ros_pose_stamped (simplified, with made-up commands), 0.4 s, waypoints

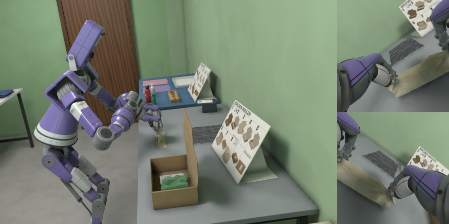R 500 -94 98, 20 1 -98, 98 2 20, 0, tips 17 40 125, 23 52 126, 8 48 126, -13 47 121. L 503 79 98, 20 0 -98, -98 -3 -20, 0, tips 16 -41 125, 23 -52 126, 8 -48 126, -13 -47 122. Base. Camera 492 -1744 779, 5 94 -33, 99 -8 -9
right_pose: {position: {x: 0.5003, y: -0.0942, z: 0.0982}, orientation: {x: 0.695, y: 0.712, z: 0.072, w: 0.068}}
right_gripper: {position: 0.0000}
right_thumb: {thumb_x: 0.0173, thumb_y: 0.0400, thumb_z: 0.1252}
right_index: {index_x: 0.0226, index_y: 0.0516, index_z: 0.1260}
right_middle: {middle_x: 0.0076, middle_y: 0.0479, middle_z: 0.1261}
right_ring: {ring_x: -0.0126, ring_y: 0.0470, ring_z: 0.1215}
left_pose: {position: {x: 0.5032, y: 0.0792, z: 0.0980}, orientation: {x: -0.712, y: 0.695, z: -0.070, w: 0.071}}
left_gripper: {position: 0.0000}
left_thumb: {thumb_x: 0.0164, thumb_y: -0.0409, thumb_z: 0.1248}
left_index: {index_x: 0.0227, index_y: -0.0516, index_z: 0.1259}
left_middle: {middle_x: 0.0079, middle_y: -0.0483, middle_z: 0.1260}
left_ring: {ring_x: -0.0128, ring_y: -0.0474, ring_z: 0.1221}
base: {forward: 0.0000, left: 0.0000, turn_left: 0.000}

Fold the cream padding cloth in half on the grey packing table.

right_pose: {position: {x: 0.4778, y: -0.0944, z: 0.0741}, orientation: {x: 0.694, y: 0.712, z: 0.079, w: 0.078}}
right_thumb: {thumb_x: 0.0192, thumb_y: 0.0738, thumb_z: 0.1084}
right_index: {index_x: 0.0192, index_y: 0.0328, index_z: 0.1165}
right_middle: {middle_x: 0.0047, middle_y: 0.0371, middle_z: 0.1201}
right_ring: {ring_x: -0.0125, ring_y: 0.0466, ring_z: 0.1212}
left_pose: {position: {x: 0.4793, y: 0.0786, z: 0.0734}, orientation: {x: -0.711, y: 0.694, z: -0.077, w: 0.080}}
left_thumb: {thumb_x: 0.0186, thumb_y: -0.0733, thumb_z: 0.1082}
left_index: {index_x: 0.0193, index_y: -0.0333, index_z: 0.1173}
left_middle: {middle_x: 0.0047, middle_y: -0.0378, middle_z: 0.1200}
left_ring: {ring_x: -0.0128, ring_y: -0.0478, ring_z: 0.1221}
base: {forward: 0.0000, left: -0.0002, turn_left: 0.000}
